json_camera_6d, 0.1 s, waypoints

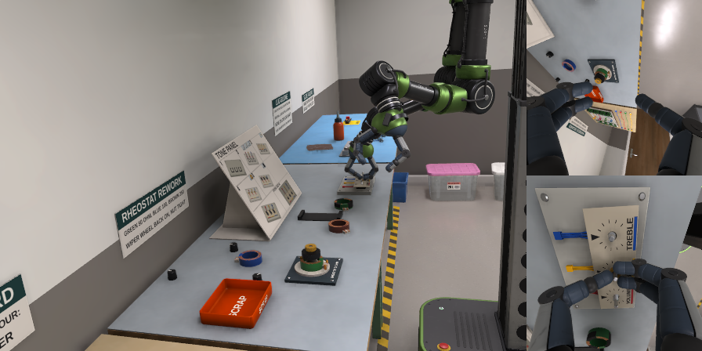R 372 16 1800, 10 96 27, 97 -4 -23, 2, tips 0 -10 128, 12 7 129, -12 10 131. L 288 -25 1239, -33 94 -2, 84 29 -45, 56, tips 0 37 134, 12 -36 136, -12 -36 136. Base. Camera 572, -9 -96 -28
{"right": {"position": [0.372, 0.016, 1.800], "rotation": [0.209, -0.290, 0.934, 0.973, -0.036, -0.229], "gripper": 0.002, "thumb": [0.000, -0.010, 0.128], "index": [0.012, 0.007, 0.129], "middle": [-0.012, 0.010, 0.131]}, "left": {"position": [0.288, -0.025, 1.239], "rotation": [0.423, 0.166, 0.891, 0.842, 0.290, -0.454], "gripper": 0.056, "thumb": [0.000, 0.037, 0.134], "index": [0.012, -0.036, 0.136], "middle": [-0.012, -0.036, 0.136]}, "base": [0.000, 0.000, 0.000]}

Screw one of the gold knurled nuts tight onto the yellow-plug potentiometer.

{"right": {"position": [0.371, 0.016, 1.801], "rotation": [0.729, -0.258, 0.634, 0.677, 0.140, -0.722], "gripper": 0.001, "thumb": [0.000, -0.009, 0.128], "index": [0.012, 0.007, 0.129], "middle": [-0.012, 0.008, 0.130]}, "left": {"position": [0.289, -0.026, 1.239], "rotation": [0.422, 0.169, 0.891, 0.842, 0.292, -0.454], "gripper": 0.054, "thumb": [0.000, 0.036, 0.134], "index": [0.012, -0.036, 0.136], "middle": [-0.012, -0.036, 0.136]}, "base": [0.000, 0.000, 0.000]}
